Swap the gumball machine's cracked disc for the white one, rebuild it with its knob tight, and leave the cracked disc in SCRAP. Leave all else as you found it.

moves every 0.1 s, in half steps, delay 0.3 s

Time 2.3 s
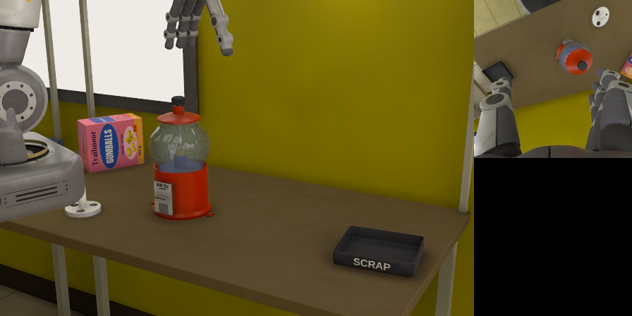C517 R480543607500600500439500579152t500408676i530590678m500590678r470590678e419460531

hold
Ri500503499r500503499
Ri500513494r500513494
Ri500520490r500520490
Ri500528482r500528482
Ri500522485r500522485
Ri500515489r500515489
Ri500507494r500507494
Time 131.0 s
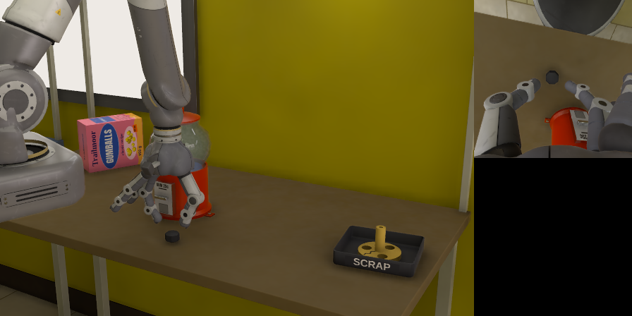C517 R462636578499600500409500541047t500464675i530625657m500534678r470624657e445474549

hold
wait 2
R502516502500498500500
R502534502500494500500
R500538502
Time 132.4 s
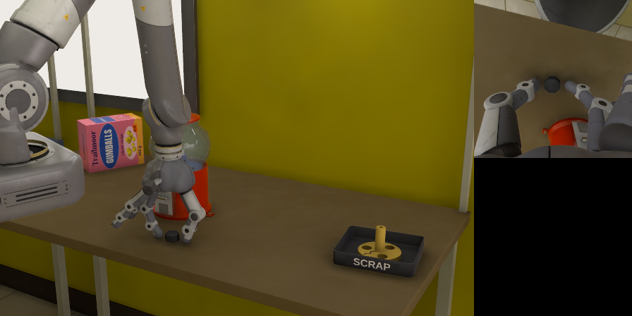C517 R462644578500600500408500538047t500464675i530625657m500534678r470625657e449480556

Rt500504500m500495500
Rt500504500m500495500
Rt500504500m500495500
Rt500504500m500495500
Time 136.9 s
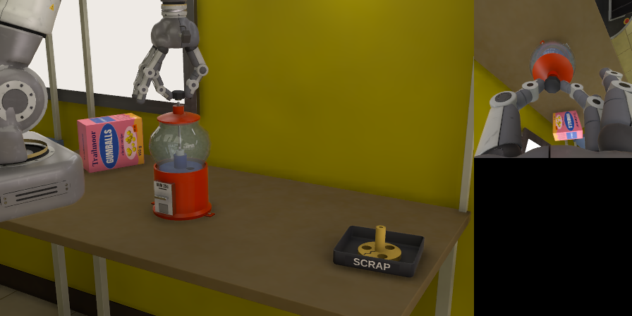C517 R464574627500600500405500468025t500473675i530595677m500521677r470594676e431466542

R500504500
hold
hold
hold
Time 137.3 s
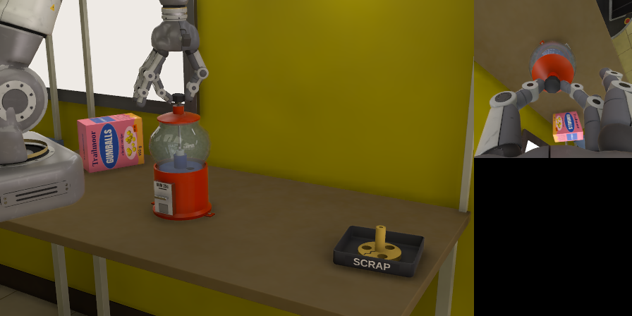C517 R464576627500600500405500468025t500473675i530595677m500521677r470594676e432466543

R500504500500510500500
R500508500500526500500
R500506500500556500500
R500504500500584500500
R500504500500598500500
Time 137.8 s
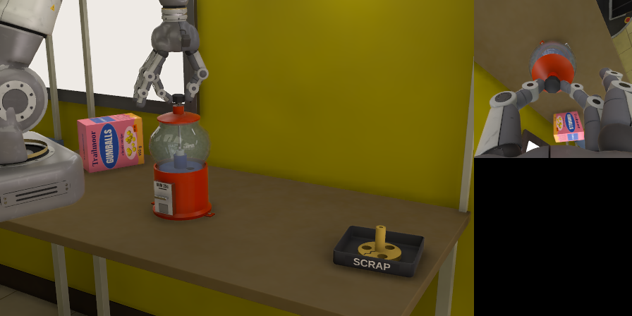C517 R464576627500600500403500474025t500473675i530595677m500522678r470594676e432466543

R500502500500602500500
R500504500500602500500
R502504500500602500500
R502502500500602500500
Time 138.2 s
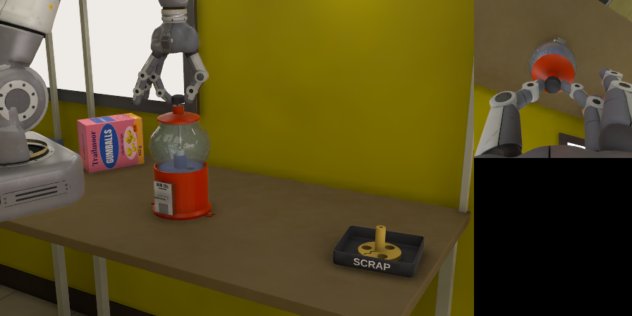C517 R464576627501600500407501537025t500474675i530595677m500522678r470594676e429466545

R502504500500602500500
R502504498502602500500
R502504498502600500500
R502504498500600500500
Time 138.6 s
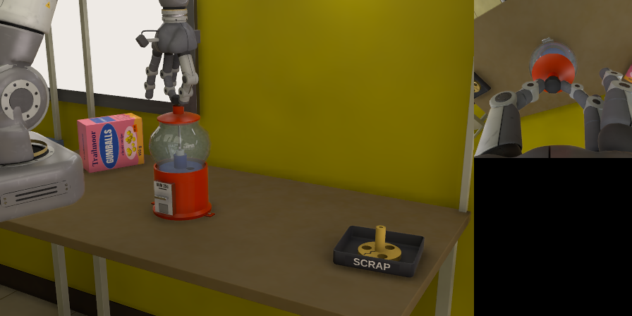C517 R464577627501600499459501591025t500474675i530595677m500522678r470594676e426466546

R502504498500602500500
R502504498500602500500
R502504498500602500500
R502504498500602498500
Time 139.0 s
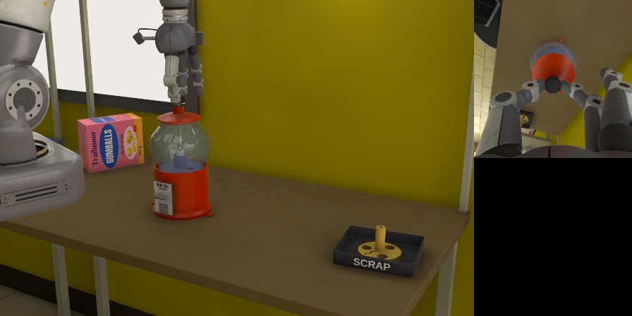C517 R464577627500600499535501594025t500474675i530595677m500522678r470594676e424465548

R502504498500602498500
R500504498502602498500
R500504498502602498500
R500504498500602500500
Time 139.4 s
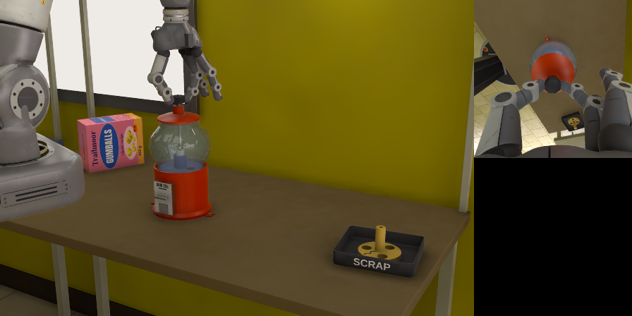C517 R464577627500600499591500543025t500474675i530595677m500522678r470594676e422465549

R500504498500600500500
R500504498500602498500
R500504498500602498500
R500504498498602500500
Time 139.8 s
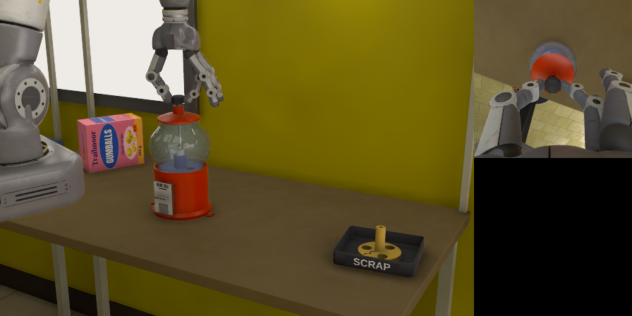C517 R464577627500600500594500467025t500474675i530595677m500522678r470594676e419465550

R500504498498602500500
R500504498500602498500
R500504498500602498500
R500504498498600500500
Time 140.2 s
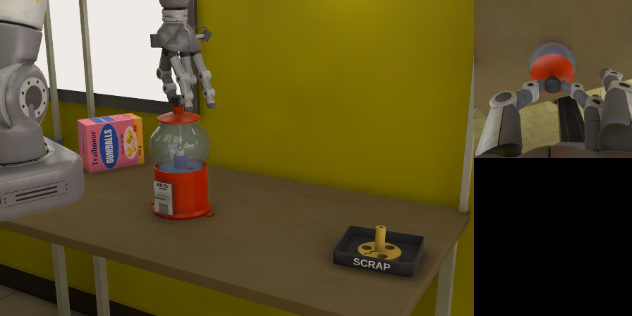C517 R464577627500600500544500410025t500474675i530595677m500522678r470594676e416465551

R500504498498594500500
R500504498498560500500
hold
hold
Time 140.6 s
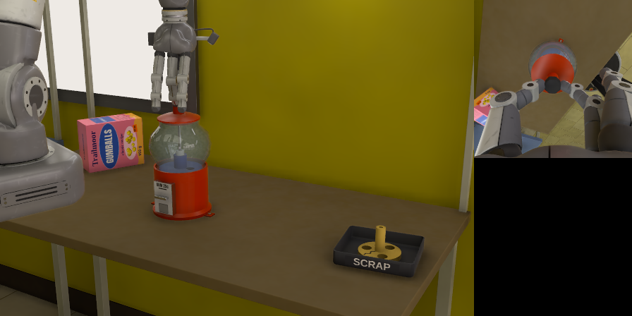C517 R464577627500600500470500405025t500474675i530595677m500522678r470594676e414465553

R500504498500500500500
hold
hold
R500500500500500500500
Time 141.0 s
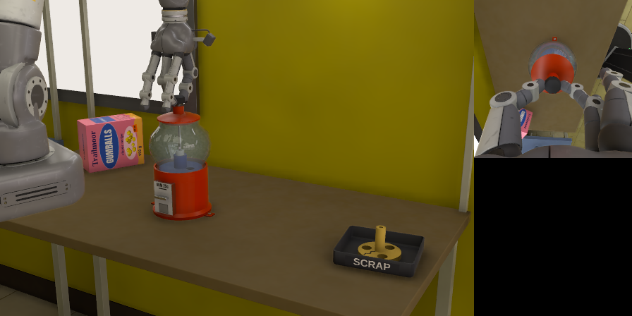C517 R464577627500600500454500411025t500474675i530595677m500522678r470594676e413465553

hold
hold
hold
R500502498498498500500t500517494m500473489
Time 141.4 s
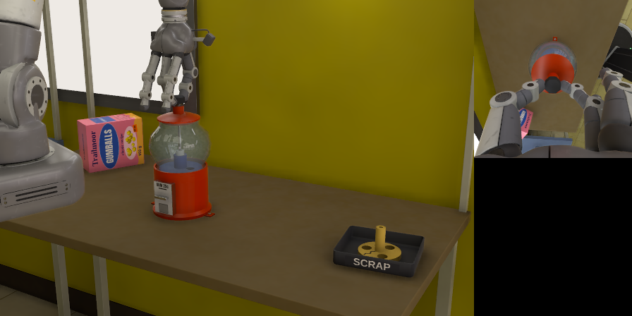C517 R464577627501600500453501412025t500474675i530595677m500522678r470594676e413465552

R500504498498494502500t500507498m500488496
R500502498500484502500t500499500m500501500
R502498500500468500500t500498500m500502500
R502498500500438500500t500497500m500503500
R502500500500412500500t500497500m500503500
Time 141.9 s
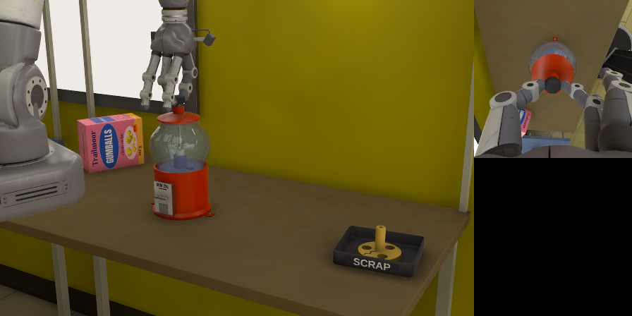C517 R464577627500600500459500409027t500473675i530595677m500523678r470594676e413465553

R500500498500400500500t500494501i500512493m500506500r500513494
R500500500500398500500t500497501i500517491m500506500r500520489
R500500500500398500500i500523486m500504500r500520488
R500498500500400500500t500499500i500517488r500515489
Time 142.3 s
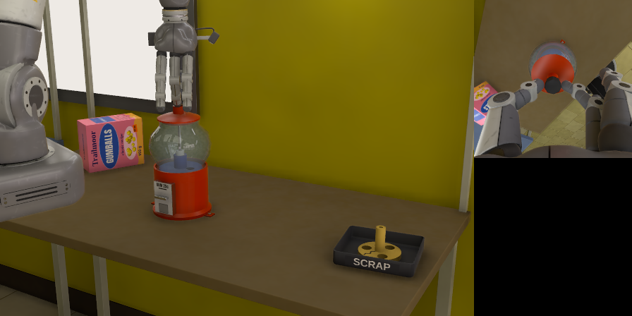C517 R464577627500600500518500402035t500469675i530597676m500528678r470597676e416465551

R500498500500402502500i500510492r500512491
R500500500500404502500i500505496r500509493
R500502500500402500500i500503497
R498500500500402500500i500505496r500502498
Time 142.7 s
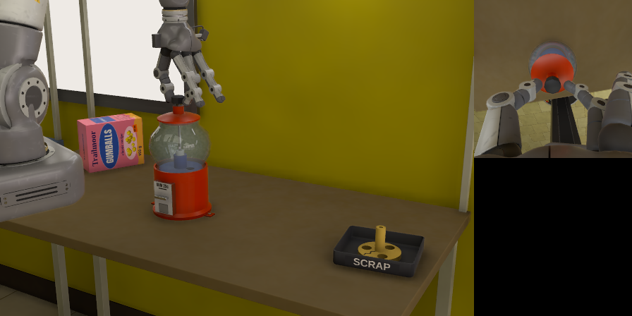C517 R464576627500600500582500442041t500467676i530617663m500531678r470619662e418465550

R498498500500404500500i500505496
R500500500500404500500i500508493
R500500498500402500500i500505496r500503497
R500500498500402500500
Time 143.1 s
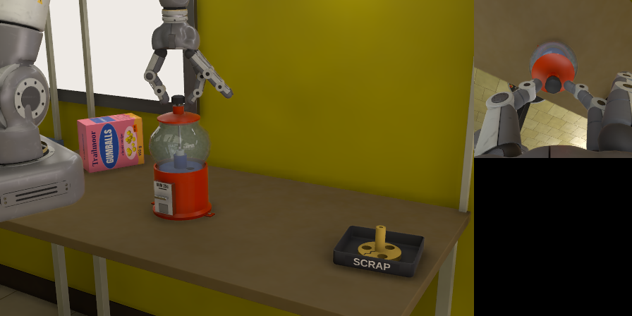C517 R464576627500600500599500514042t500467676i530620661m500531678r470623659e420465549

R502500500500402500500
R502500500500404500500
R500500500500404500500
R500500500500402500500
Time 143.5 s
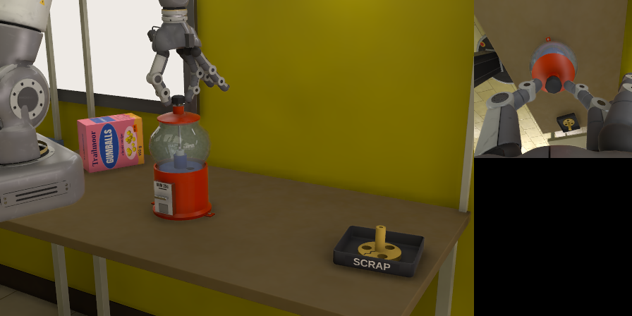C517 R464577627500600500562500578042t500467676i530625657m500531678r470622659e423465547

R500500500498402500500
R500500500498404500500
R500500500500404500500
R500500498500404502500
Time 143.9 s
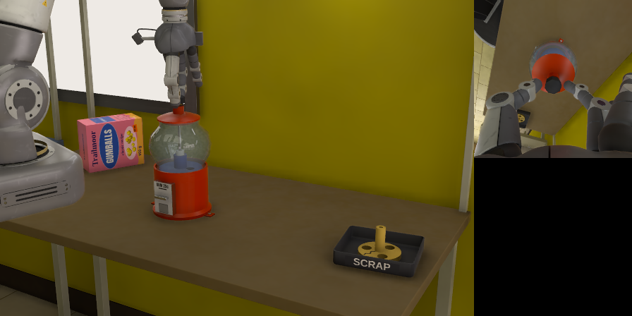C517 R464577627500600500492500600042t500467676i530625657m500531678r470622659e425465546

R500500498500402500500
R500500500500402500500
R500500500500400500500
R502500500500400500500
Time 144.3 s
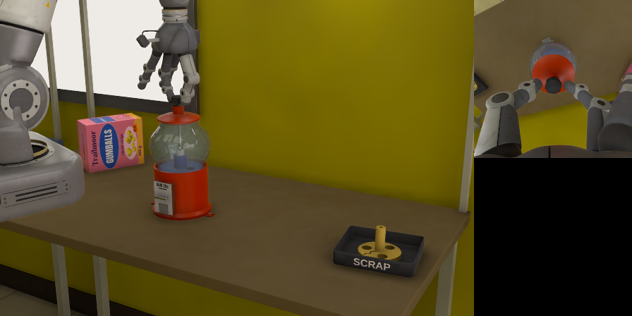C517 R464577627500600500426500567042t500467676i530625657m500531678r470622659e428465545

R500500500500398500500
R498498500500400500500
R500500500498434500500
R500500500500476500500
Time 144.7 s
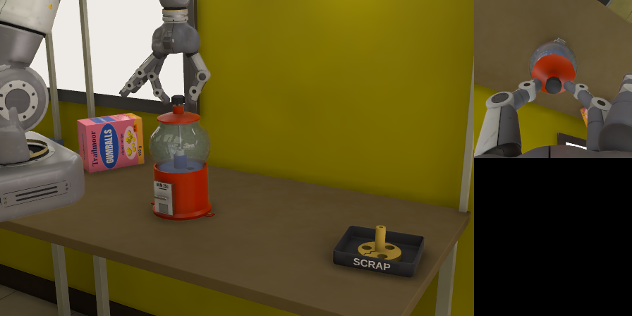C517 R464577627500600500400500496042t500467676i530625657m500531678r470622659e431466543

R500500500500496500500
hold
Rt500502500m500497500r500502498
Rt500510500m500489500
